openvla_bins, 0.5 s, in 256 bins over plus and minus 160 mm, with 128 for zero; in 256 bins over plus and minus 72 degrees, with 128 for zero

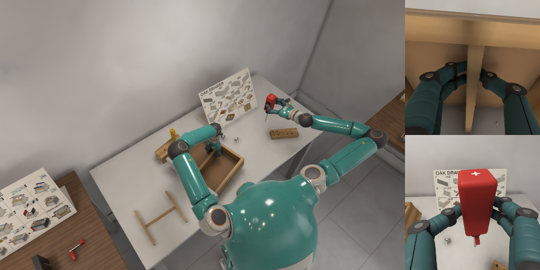R 381 -174 1455, -58 -43 69, 79 -52 34, 34, tips 0 -21 142, 12 30 148, -12 30 148. L 64 115 1539, 0 62 79, 77 50 -39, 8, tips 0 13 144, 12 -12 146, -12 -12 146. Base. Camera 1403, -2 -60 -80

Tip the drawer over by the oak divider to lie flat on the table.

128 128 128 128 128 128 40 128 128 128 128 128 128 128 128 128 125 146 146 115 119 134 0 128 128 128 128 128 128 128 128 128 128 128 128
